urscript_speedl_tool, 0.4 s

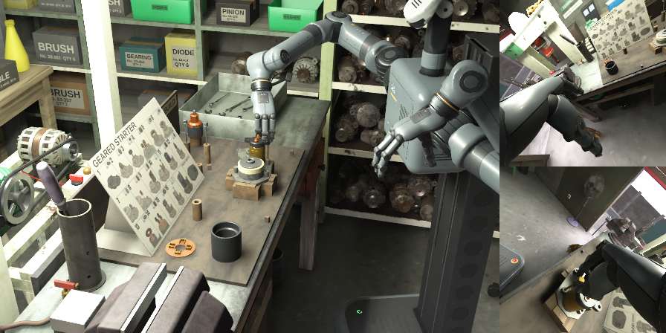R 51 884 1746, 0 100 -4, 4 -4 -100, 7, tips 16 35 123, 25 60 125, 6 58 124, -13 40 64. L 329 672 1193, 1 100 -1, 100 0 8, 96, tips 17 13 122, 29 -106 123, 6 -107 125, -18 -107 121. Base. Camera 1848, 0 49 87, 100 1 0

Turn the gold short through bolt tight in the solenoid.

speedl(in_tool([0.003, 0.002, 0.000, 0.01, -0.07, 1.44]), a=5) # right
rq_move(255) # right
set_thumb([0.000, 0.000, 0.000]) # right
set_index([0.000, 0.000, 0.000]) # right
set_middle([0.000, 0.000, 0.000]) # right
set_ring([0.000, 0.000, -0.007]) # right
speedl(in_tool([0.000, 0.000, 0.000, 0.00, 0.00, 0.00]), a=5) # left
rq_move(0) # left
set_thumb([0.000, 0.000, 0.000]) # left
set_index([0.000, 0.000, 0.000]) # left
set_middle([0.000, 0.000, 0.000]) # left
set_ring([0.000, 0.000, 0.000]) # left
set_base([0.000, 0.000, 0.000])
